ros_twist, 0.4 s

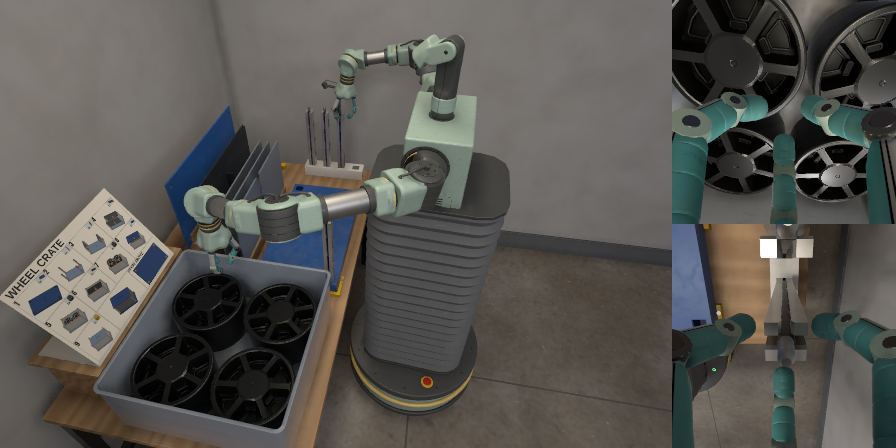R 456 -557 967, 15 1 -99, -44 -90 -8, 48, tips 0 -32 146, 28 16 147, -27 16 146. L 584 355 948, 0 0 -100, -76 -65 0, 29, tips 0 23 146, 20 -11 147, -20 -11 147. Base. Camera 8 1088 1892, 21 -70 -68, -96 -26 -3

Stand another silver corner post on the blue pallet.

right_twist: {linear: {x: 0.001, y: -0.002, z: -0.031}, angular: {x: 0.00, y: 0.00, z: 0.00}}
right_gripper: {position: 0.048}
right_thumb: {thumb_x: 0.000, thumb_y: 0.000, thumb_z: 0.000}
right_index: {index_x: 0.000, index_y: 0.000, index_z: 0.000}
right_middle: {middle_x: 0.000, middle_y: 0.000, middle_z: 0.000}
left_twist: {linear: {x: 0.000, y: 0.000, z: 0.000}, angular: {x: 0.00, y: 0.00, z: 0.00}}
left_gripper: {position: 0.030}
left_thumb: {thumb_x: 0.000, thumb_y: 0.000, thumb_z: 0.000}
left_index: {index_x: 0.000, index_y: 0.000, index_z: 0.000}
left_middle: {middle_x: 0.000, middle_y: 0.000, middle_z: 0.000}
cmd_vel: {linear: {x: 0.000, y: 0.000}, angular: {z: 0.000}}
